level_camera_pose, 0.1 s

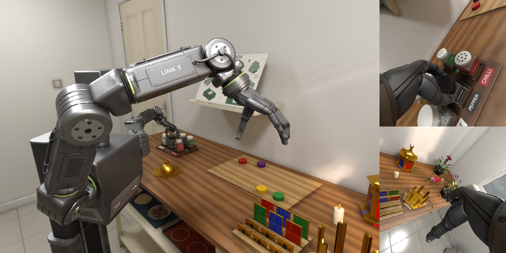R 151 192 534, 0 100 0, 96 0 -28, 81, tips 13 -10 103, 18 89 104, 3 90 105, -11 90 102, -24 88 86. L -146 537 1571, 0 100 0, -97 0 -24, 41, tips 14 -11 104, 21 -65 105, 5 -65 105, -9 -36 47, -18 -35 43. Base. Camera 1491, -1 29 96, 100 5 0
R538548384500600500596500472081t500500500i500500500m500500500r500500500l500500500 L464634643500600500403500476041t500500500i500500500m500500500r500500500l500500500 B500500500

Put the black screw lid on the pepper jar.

L464634643500600500404500472026t499496500i499501500m500502500
